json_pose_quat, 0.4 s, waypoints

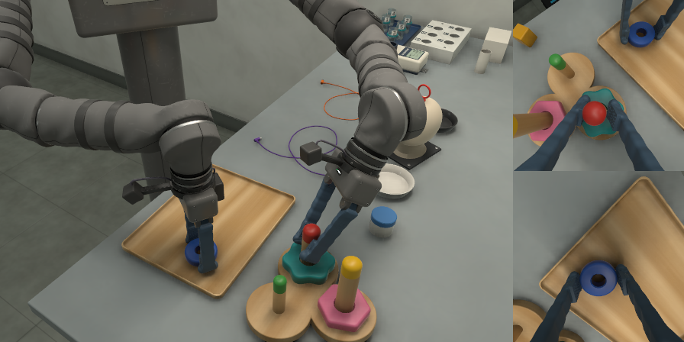R 580 -20 823, 0 0 -100, -100 -8 0, 56. L 670 143 868, 8 -49 -87, -97 15 -17, 28. Camera 1113 -101 1440, -73 25 -64, 33 94 0
{"right": {"position": [0.580, -0.020, 0.823], "rotation": [0.000, -0.736, 0.677, 0.001], "gripper": 0.056}, "left": {"position": [0.670, 0.143, 0.868], "rotation": [0.130, 0.613, -0.747, 0.223], "gripper": 0.028}}

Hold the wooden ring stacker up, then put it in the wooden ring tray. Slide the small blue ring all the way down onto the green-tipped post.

{"right": {"position": [0.576, -0.021, 0.895], "rotation": [-0.001, -0.734, 0.680, -0.002], "gripper": 0.046}, "left": {"position": [0.646, 0.131, 0.923], "rotation": [0.126, 0.606, -0.751, 0.229], "gripper": 0.000}}
